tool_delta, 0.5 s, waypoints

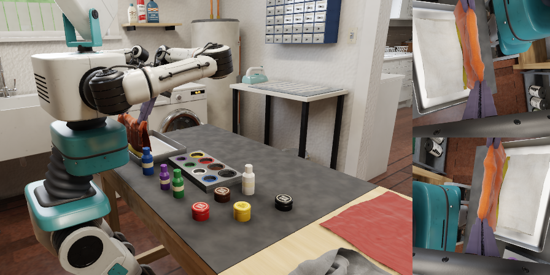R -250 293 1104, -41 90 -15, 75 42 51, 2. L -353 294 1250, -26 90 -35, -75 -42 -52, 2. Base. Camera 448, -1 31 95, 100 3 0

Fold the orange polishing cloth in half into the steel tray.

R499517512500500500498 L498481511500500500503 B500500500
